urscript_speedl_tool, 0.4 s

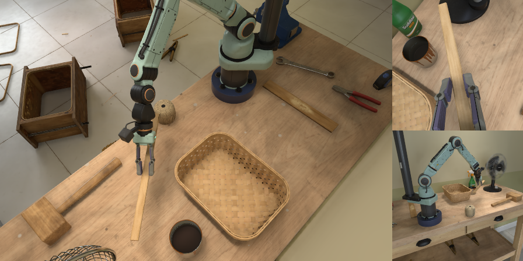R -161 695 330, -5 75 -65, -100 0 7, 19. Camera 854, -3 84 54, 100 4 0

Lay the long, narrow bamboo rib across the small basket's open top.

speedl(in_tool([0.003, -0.188, -0.002, 0.60, 0.00, -0.69]), a=5)
rq_move(255)
